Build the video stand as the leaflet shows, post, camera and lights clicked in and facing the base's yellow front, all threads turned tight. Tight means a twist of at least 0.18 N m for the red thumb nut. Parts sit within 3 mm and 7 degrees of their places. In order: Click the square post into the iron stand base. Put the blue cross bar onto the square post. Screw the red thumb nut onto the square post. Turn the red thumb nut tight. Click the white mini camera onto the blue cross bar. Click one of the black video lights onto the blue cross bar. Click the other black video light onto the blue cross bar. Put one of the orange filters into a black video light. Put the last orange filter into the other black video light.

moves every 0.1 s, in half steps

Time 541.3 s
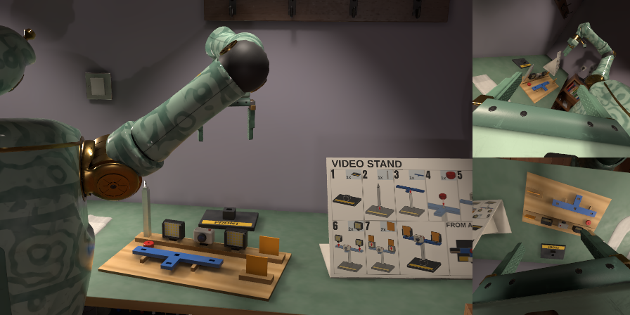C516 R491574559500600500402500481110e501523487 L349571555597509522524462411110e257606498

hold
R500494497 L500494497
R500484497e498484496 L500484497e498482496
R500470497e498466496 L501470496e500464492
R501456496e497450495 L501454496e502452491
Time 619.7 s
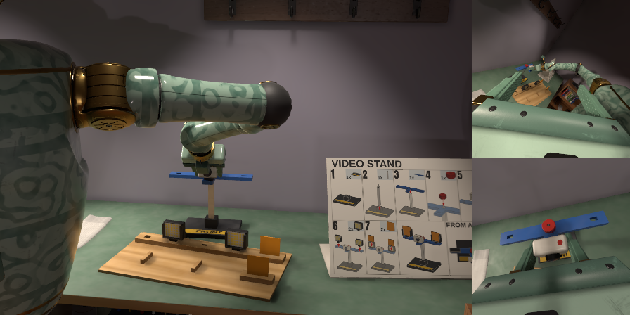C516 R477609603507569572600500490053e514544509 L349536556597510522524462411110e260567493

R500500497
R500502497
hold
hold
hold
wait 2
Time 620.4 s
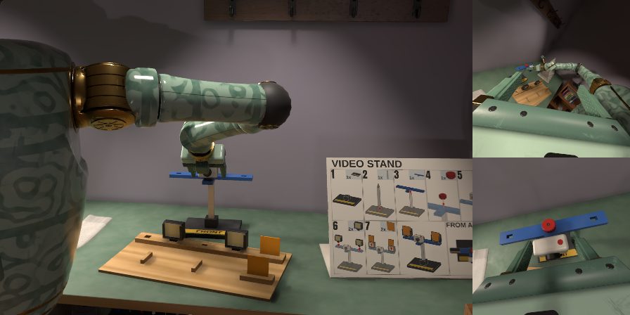C516 R477609602507570571600499490074e514545510 L349535555597509522524462411110e259567493

R498478482
R495458461
R487448440500502500500
R476460431500506500500
R458514442501510501500
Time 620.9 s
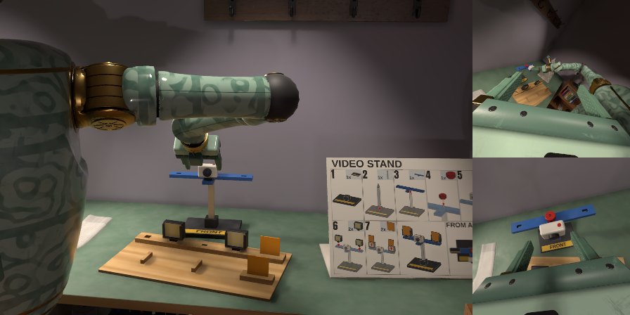C516 R474600590510569571599499488074e517540502 L349535555597509521523462411110e260567493

R444572461503514500500
R437598471503516500500
R439596472503516500500
R446584473503514500500
R453572477503512500500
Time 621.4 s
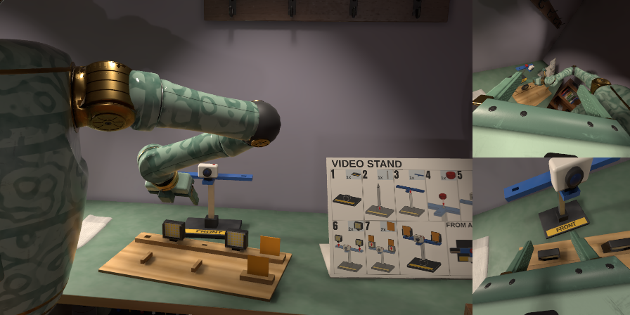C516 R460622583518568571597500475074e509555515 L349536556597510522524462411110e260567493

R463558481500510500500
R472546486500508500500e470538524
R484526491
hold
hold
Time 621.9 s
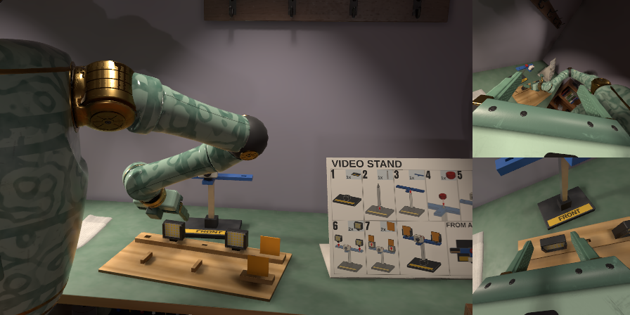C516 R454632580522568570595500470074e503564520 L349535555597510522524462411110e260567493

R500500500
R500502503
R502518507
R506534511500498500500
R506542514
R506540514
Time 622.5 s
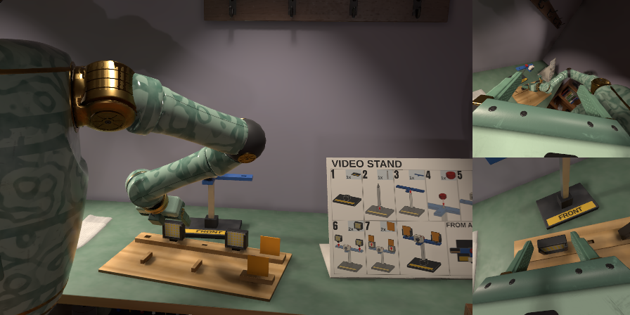C516 R455638583522568570596500471074e502566521 L349536555597510522524462411110e260567493

R503534511
R502526507
R502514504
hold
hold
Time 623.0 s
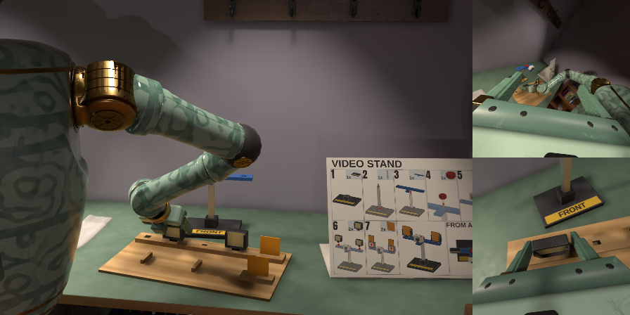C516 R455644585521568570596500471074e500568522 L349535555597510522524462411110e260567493

hold
R500498500500498500460
R500498500500498500460
R500500500500500500460
R500500500500500500490
R500500500500500500490
R501500499500500500490
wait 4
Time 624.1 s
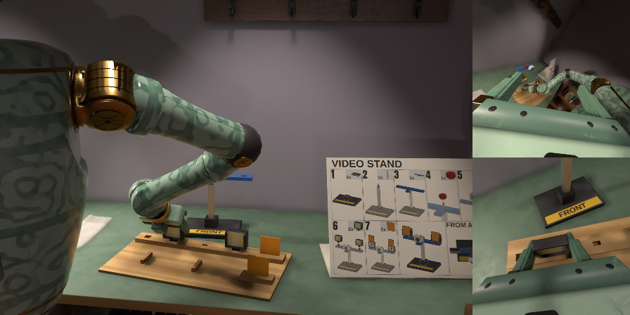C516 R455644585521568571596500471057e500568522 L349536555597509522524462411110e260567493

R500476500
R499448501
R498422509500498500500
R497410516500496500500
R495400533500490500500
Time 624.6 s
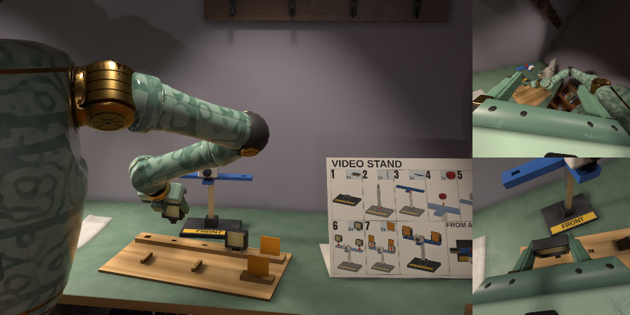C516 R455630586520568571596500473057e504562521 L349535555597509521523462411110e260567493

R490398547500484500500
R490402550500484500500
R490410545500486500500
R491424537501488501500e506464505
R492436533501488501500
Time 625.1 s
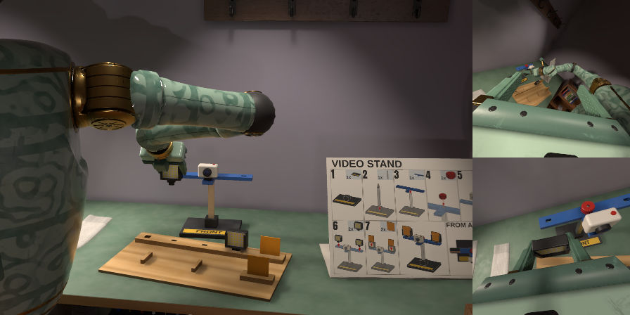C516 R452604598510568573599500487057e507551521 L349536555597509522524462411110e260567493

R495448527500492500500
R496460520499494501500
R498478511500496500500
R500490503
hold
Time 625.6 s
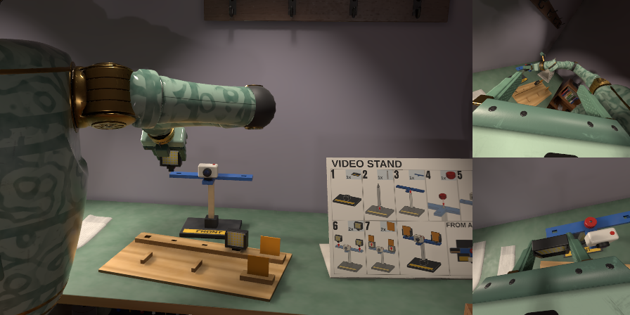C516 R452597602507568573600500491057e507548522 L349536555597509522524462411110e260567493

hold
R507504525
R511508550
R513508560
R512508556
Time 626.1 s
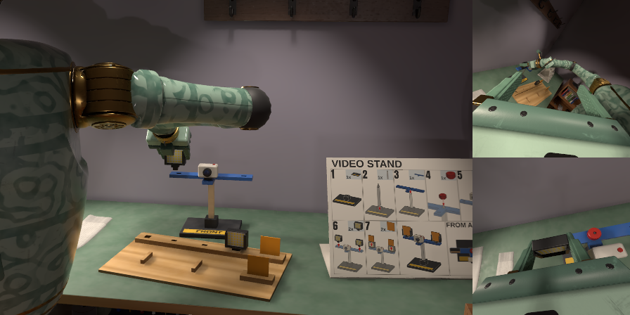C516 R454599610507568573600500491057e505549525 L349536556597510522524462411110e259567493

R509512541
R506516524
R503512511
hold
hold
R500498497
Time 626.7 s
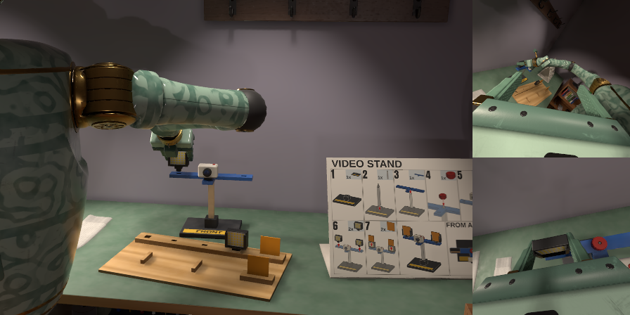C516 R455601617507568573600500491057e503551527 L349536556597510522524462411110e259567493

hold
hold
R500502500
R500506500
R499510499
R500510497
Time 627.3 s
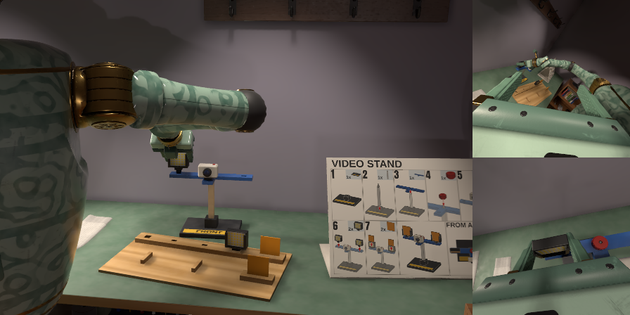C516 R455603617507568573600500491057e502551528 L349536556597510522524462411110e260567493

R501510499
R501512499
R500514497
R500516497
R500520497
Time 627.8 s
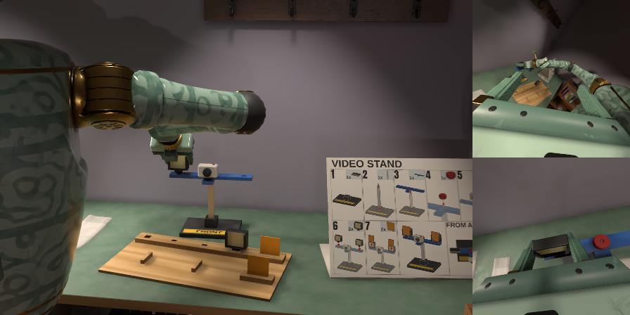C516 R455604617507567574600500491057e502552528 L349535555597509522524462411110e260567493

R501524499
R501524499
R501524499
R501530499
R501502501499500501500
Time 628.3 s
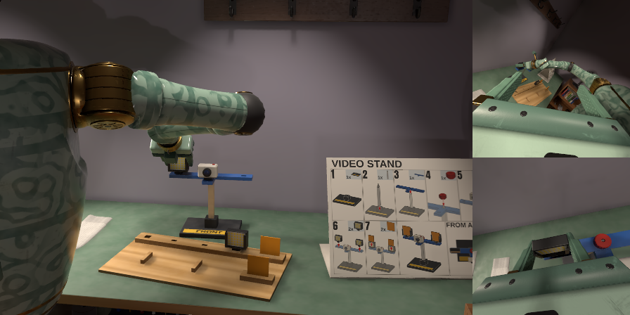C516 R455605617507566575600500491057e502552528 L349535555597509522523462411110e260567493

R501502501497500500500
hold
R501502499
hold
hold
R501498499
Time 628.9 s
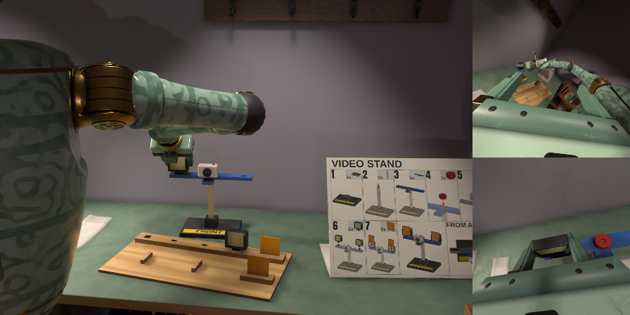C516 R455605617507567574600500491057e502552528 L349535555597509522524462411110e259567493

R501494499499500501500
hold
hold
hold
R500498497500500500520
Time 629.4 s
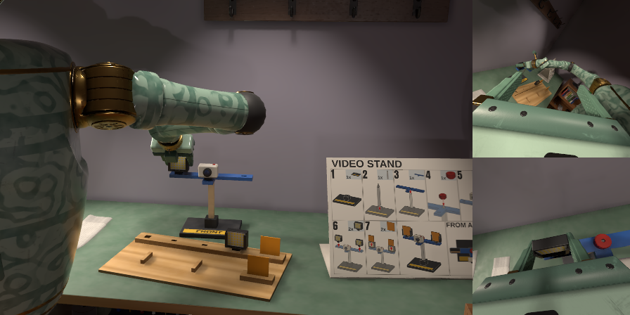C516 R455605617506568573600500491057e502552527 L349536556597510522524462411110e259567493

hold
R500500497
hold
hold
hold
hold
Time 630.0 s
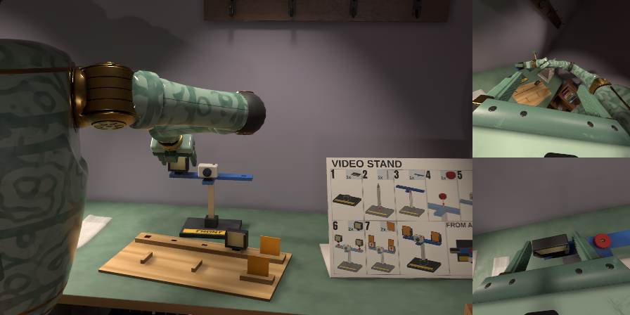C516 R455605617506568573600500491077e502552527 L349535555597509522524462411110e260567493

hold
R499478480
R498456458
R505440435500502500500
R518440420497504500500
R552470412494508500500
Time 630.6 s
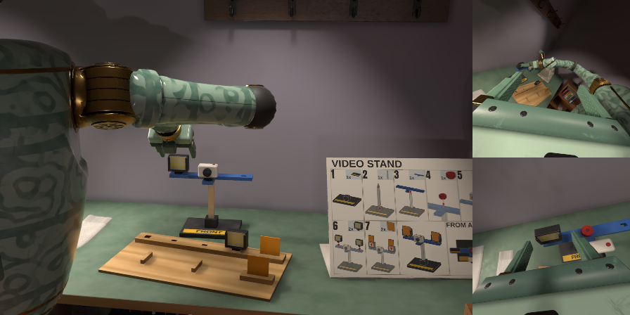C516 R456595605507568573599500490077e508547520 L349535555597509521523462411110e260567493

R584506411492512500500
R600530412489514501500
R602536412487514502500
R597548415489514503500
R590562420490512502500
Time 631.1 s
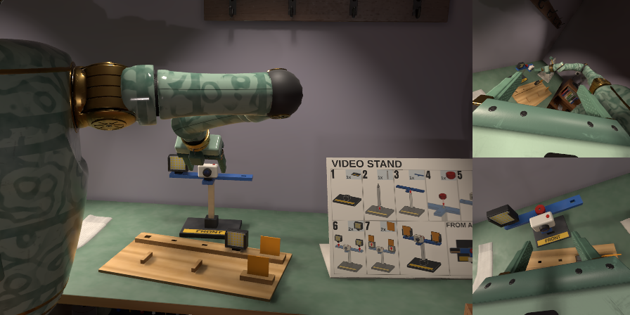C516 R477600584513574566598501480077e518536496 L349535555597509521523462411110e260567493

R575582433492510500500
R561594447494508500500
R546594460494506500500
R535584467494506500500
R527568473
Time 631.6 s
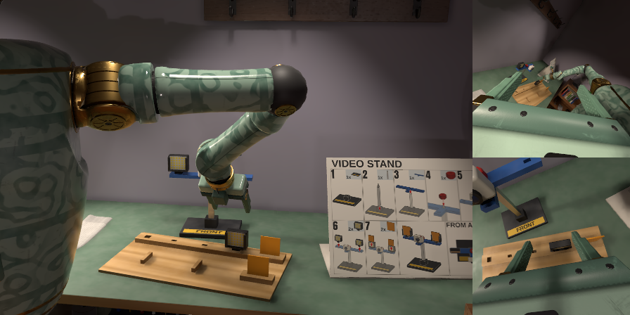C516 R494622570517578561596500472077e519535492 L349536555597510522524462411110e259567493

R520554480
R512530489500502500500
hold
hold
hold
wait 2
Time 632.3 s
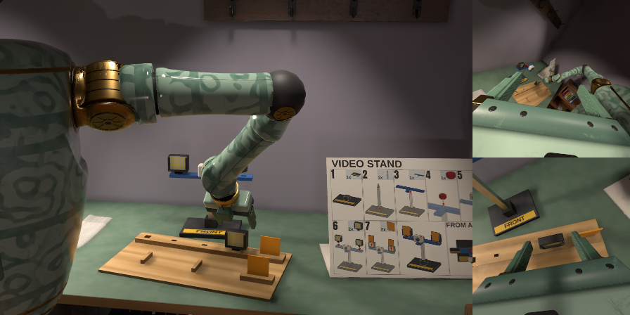C516 R497632567518578559595500470077e519537494 L349535555597510522524462411110e260567493

R499498501
hold
hold
hold
R500520508
R501538514500498500500
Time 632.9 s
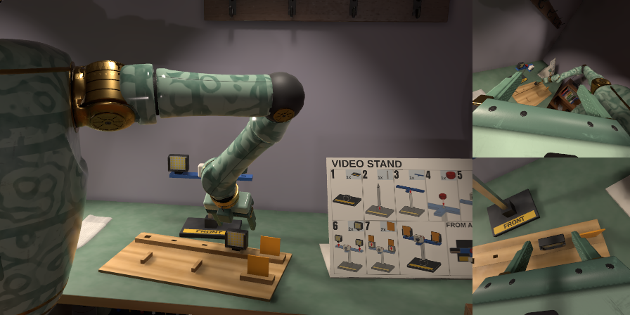C516 R497634568518578559595500470077e519538495 L349535555597509522524462411110e260567493

R501546517
R504542517
R504536514
R502528510
R502516504
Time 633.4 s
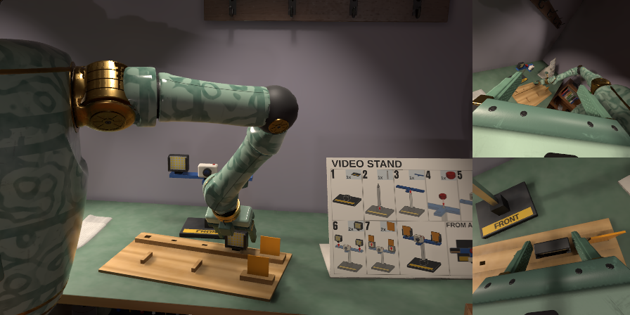C516 R498644572518578559596500471077e516545502 L349536555597510522524462411110e259567493

hold
hold
R499498499
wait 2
R500500500500500500460
R500500500500500500460
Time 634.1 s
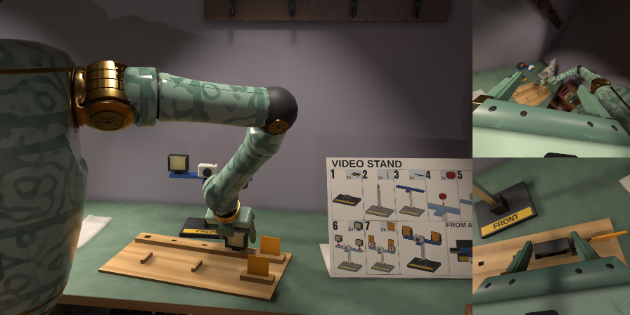C516 R498644572518578559596500471059e516546502 L349536555597510522524462411110e260567493

R500498500500500500460
R500498500500500500490
R500498500500500500490
R499500499500500500490
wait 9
R500472497
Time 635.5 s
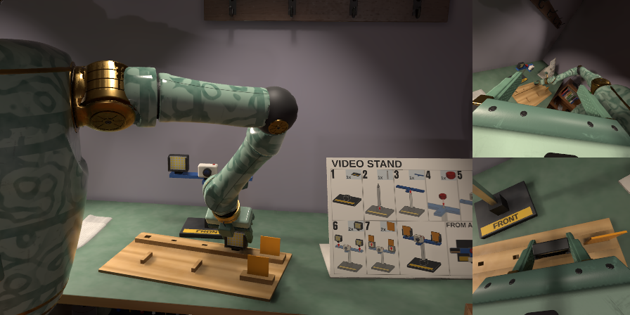C516 R498644572518578559596500471057e516546502 L349536555597510522524462411110e260567493

R501444501
R501418517500496500500
R502406537499492501500
R505400561499490501500
R506402578500486500500
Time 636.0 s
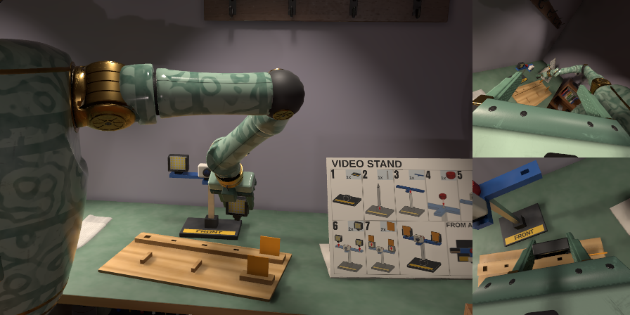C516 R498621581514579560597500477057e518537496 L349535555597509522524462411110e260567493

R506408580500486500500
R506414575501486501500
R504426565501488501500
R503436554501490499500
R500450543501492499500
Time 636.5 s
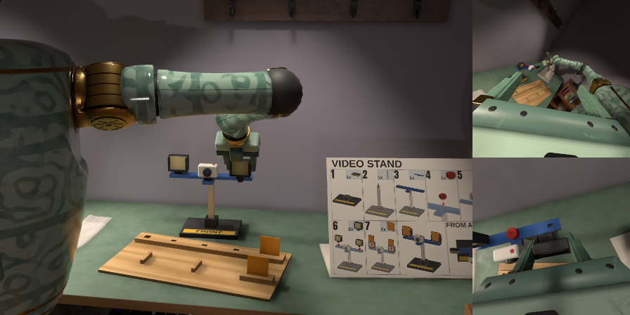C516 R500602598508578562599500488057e518537499 L349536555597510522524462411110e260567493

R502462531500494500500
R501478517
hold
hold
hold
R504504520
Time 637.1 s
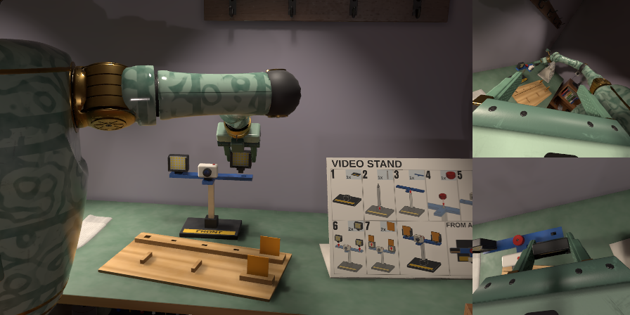C516 R500598601506578562599500489057e517537500 L349536555597510522524462411110e260567493

R508508539
R507510546
R507508541
R506510529
R504512517
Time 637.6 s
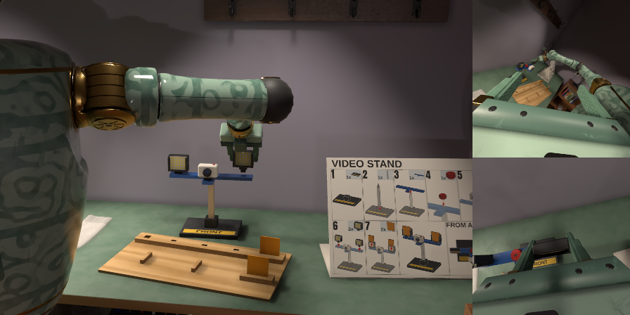C516 R502600612506579561599500489057e514542509 L349536556597510522524462411110e259567493

R502510507501500499500
hold
hold
hold
R500500497
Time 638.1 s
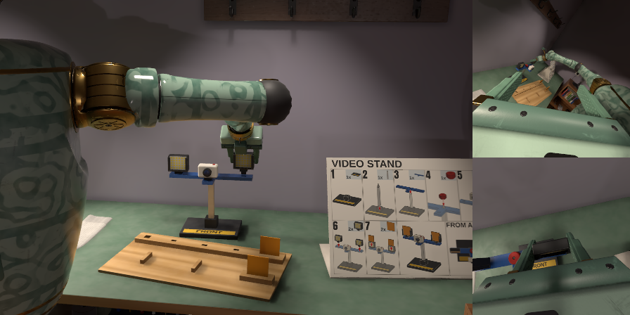C516 R502602613507578562599500490057e514543510 L349535555597510522524462411110e260567493

R500506497
R500510500
R500510500
R499510499
R500512497
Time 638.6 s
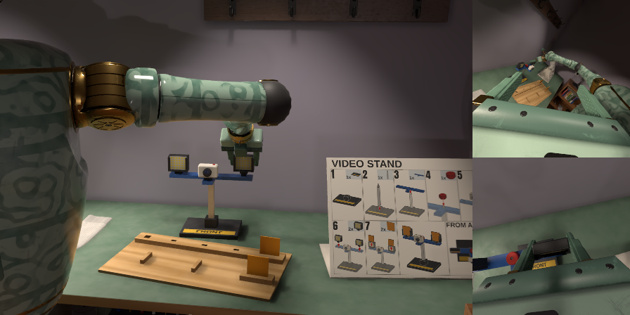C516 R502604612507578562599500489057e514543510 L349535555597509522524462411110e260567493

R499516499
R499518499
R499520499
R499524499
R499526499
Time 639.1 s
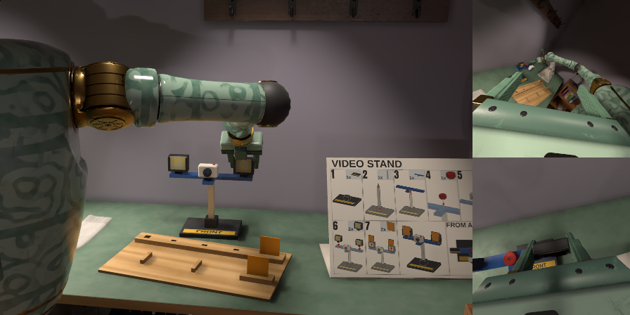C516 R502606612507578563599500489057e514544510 L349535555597509522523462411110e260567493

R501500501500500500500
R500500500
hold
R500502500500500500500
hold
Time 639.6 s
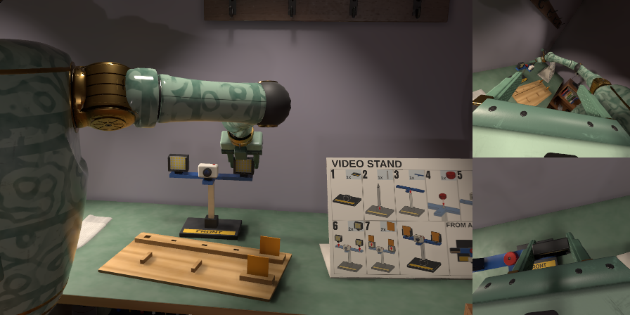C516 R502606613507578562599500489057e514544510 L349535555597509522524462411110e259567493

hold
R499498499499498501500
R499494499
hold
hold
hold
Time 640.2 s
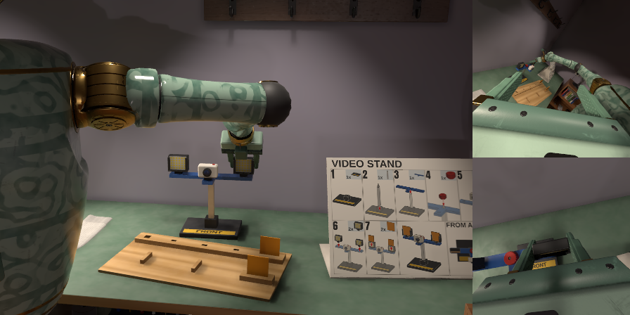C516 R502606613506578562600500490057e514544510 L349536556597510522524462411110e259567493

R499496499500500500520
R499498499
hold
R501502499
hold
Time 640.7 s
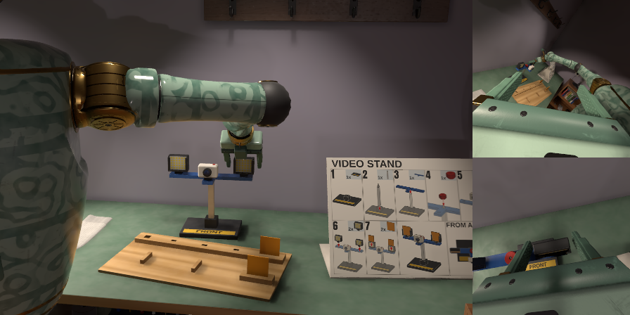C516 R502605613506578562600500490077e514544510 L349535555597509522524462411110e260567493

hold
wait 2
R498480482
R496458462
R495442439
R497444422500502500500
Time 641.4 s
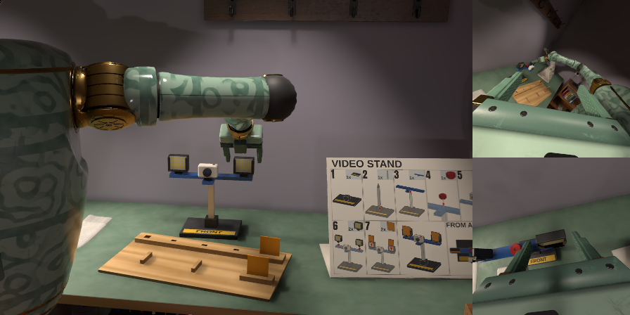C516 R501598606506578562600500490077e517539503 L349536556597509521523462411110e260567493

R502482405501506499500
R508524395503508500500
R512550390503508500500
R513558389504508498500e503468433
R511560389504508498500e502478435
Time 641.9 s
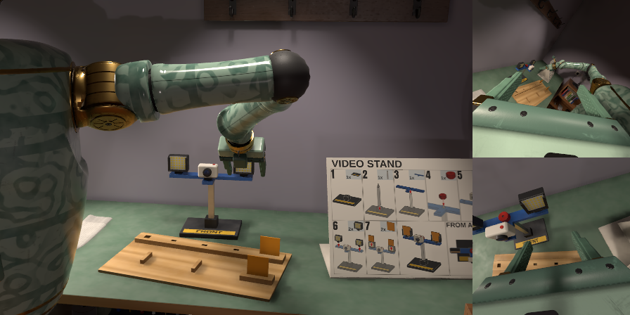C516 R504603579512576564599499483077e519527484 L349535555597509521523462411110e260567493

R511560389504508501500e499490438
R513560389503508500500e498500436
R512558390504508498500
R512556396504508498500
R511554400503508500500
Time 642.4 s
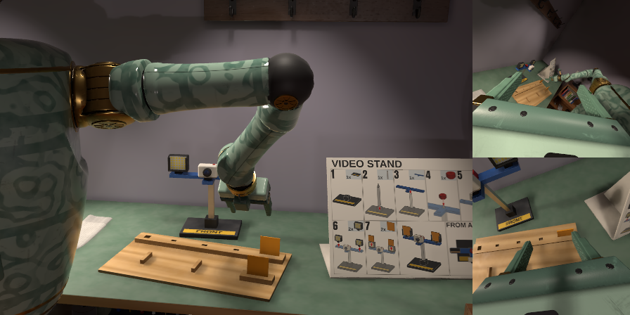C516 R506619551517573566597500475077e518528467 L349536555597509521523462411110e260567493

R509548412503508500500e488526436
R507542423503506500500e485530439
R506534439501504499500e486524447
R506526452500504500500e488516462
R503514470500502500500
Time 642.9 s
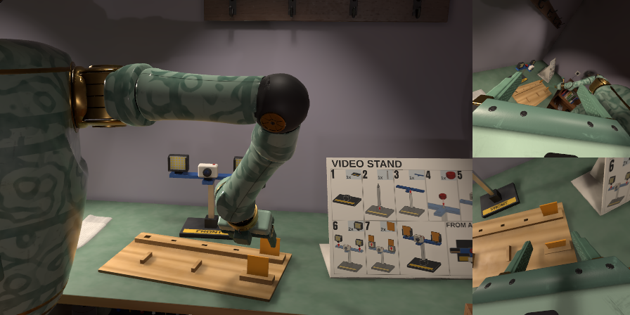C516 R508629533521572567595500470077e515534453 L349535555597510521523462411110e260567493

hold
hold
hold
R503516511499500501500
R508532521495500503500
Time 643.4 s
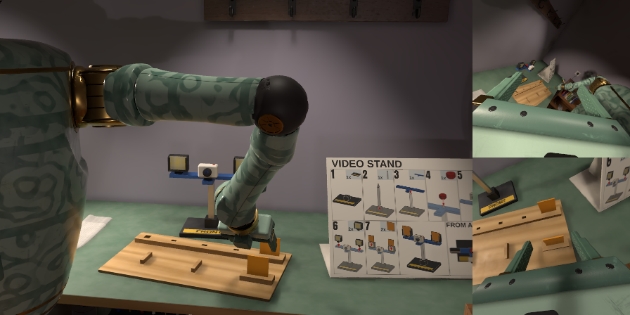C516 R508630531521572567595500470077e515535453 L349535555597509522524462411110e260567493

R510540525495498503500
R508538524
R507530517499500501500e511512548
R503522511e512500559
R502514507e509492541
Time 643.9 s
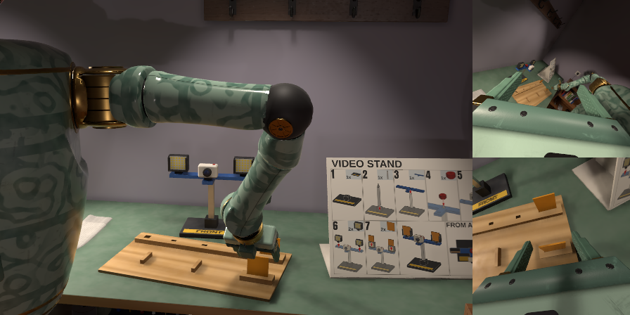C516 R511640537519574565596501470077e519539466 L349536555597510522524462411110e260567493

hold
hold
hold
R500500500500500500460
R500500500500500500460
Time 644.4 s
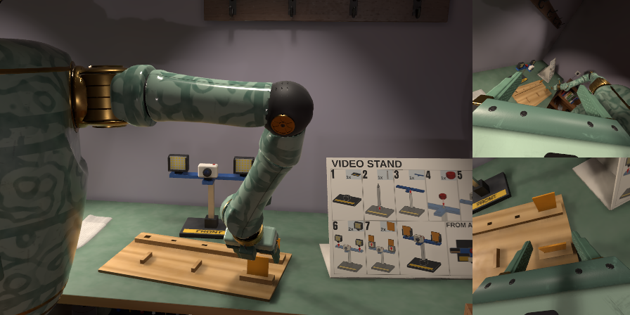C516 R511640537519574564596502470077e519539468 L349535555597509522524462411110e260567493

R500498500500500500460
R499498499500500500490
R499500499500500500490
R500500500500500500490
hold
hold
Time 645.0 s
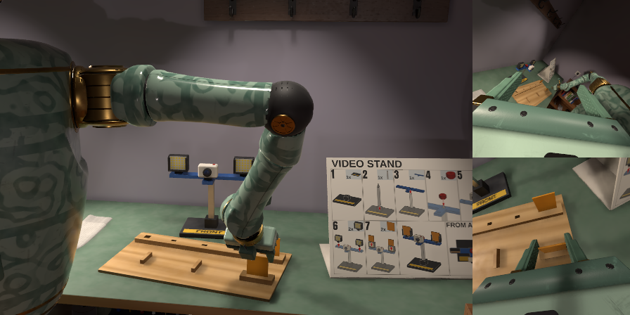C516 R511640538519574564595502470051e519539468 L349535555597510522524462411110e260567493

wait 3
R500474500e500476497
R500448503e498456490
R498428514500498500500
R495418533501496499500
R492416563503494500500
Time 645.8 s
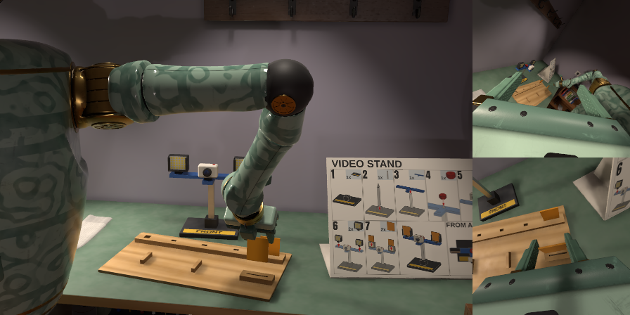C516 R510627541518574564596501472051e518528466 L349535555597509522524462411110e260567493

R491420586504492498500
R489424597504492498500
R487424598504492498500
R489422597504492501500e498478541
R489422597506492500500e498480538
